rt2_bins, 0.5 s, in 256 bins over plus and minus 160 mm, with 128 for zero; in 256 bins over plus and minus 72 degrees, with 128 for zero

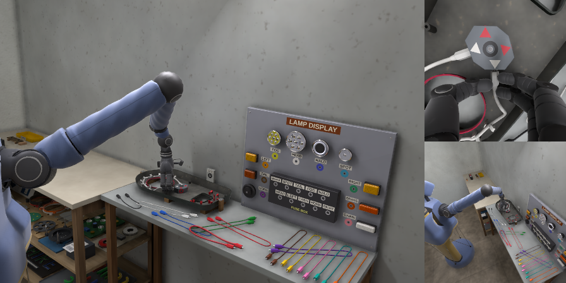R 563 -756 38, -2 -8 -100, -96 27 0, 6, tips 0 -16 158, 15 13 160, -15 12 160. Base. Camera -1272 -596 832, 94 -19 -28, -19 -98 4

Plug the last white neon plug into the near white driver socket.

0 128 129 129 128 128 128 248 128 126 129 128 131 128 128 131 129 128 128 128
